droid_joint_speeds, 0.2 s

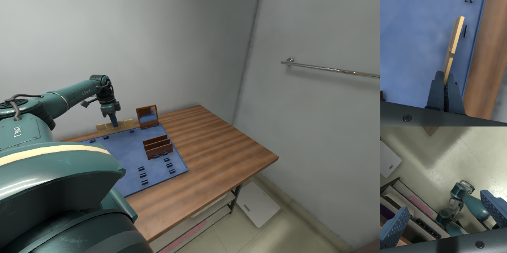R joints -19 130 36 113 -52 85 90, 370 -278 270, -1 -1 -100, -76 -65 1, 110. L joints 85 92 -85 59 -90 90 -62, 300 719 97, 0 0 -100, 50 87 0, 3. Torso joints 308. Base. Head 40 34. Camera 97 57 475, 63 53 -56, 64 -77 0

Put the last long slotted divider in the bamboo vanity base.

[0.00, 0.00, 0.00, 0.00, 0.00, 0.00, 0.00, 0.00, 0.00, 0.02, 0.01, 0.02, 0.03, 0.00, -0.06, 1.00, 0.000, 0.000, 0.000, 0.00, 0.00, 0.00]
